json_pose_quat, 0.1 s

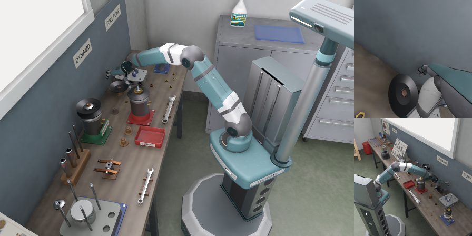R 406 -624 73, -5 -16 -99, 61 -79 10, 96, tips 15 -27 114, 21 121 115, 4 121 116. Base. Camera 667 636 986, -32 -65 -68, -90 44 1
{"arm": {"position": [0.406, -0.624, 0.073], "rotation": [0.070, 0.945, 0.317, -0.049], "gripper": 0.096, "thumb": [0.015, -0.027, 0.114], "index": [0.021, 0.121, 0.115], "middle": [0.004, 0.121, 0.116]}, "base": [0.000, 0.000, 0.000]}

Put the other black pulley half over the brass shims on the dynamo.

{"arm": {"position": [0.406, -0.624, 0.069], "rotation": [0.071, 0.945, 0.317, -0.049]}}
